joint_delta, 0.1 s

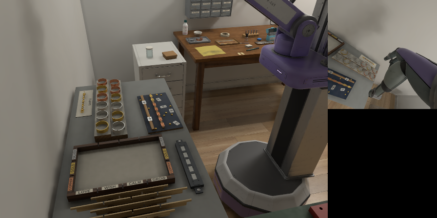R joints 3 122 208 2 -85 -2, 743 -12 500, 0 0 -100, 100 0 0, 65, tips 15 -10 122, 16 103 119, 6 37 87, -9 32 79, -19 32 73. Torso joints 683. Base. Camera 824 1043 652, -12 -82 -56, -99 15 -1

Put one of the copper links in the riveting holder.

R489501499494499509491t500508500i500494502m500500500r500500498l501500498 B500500500
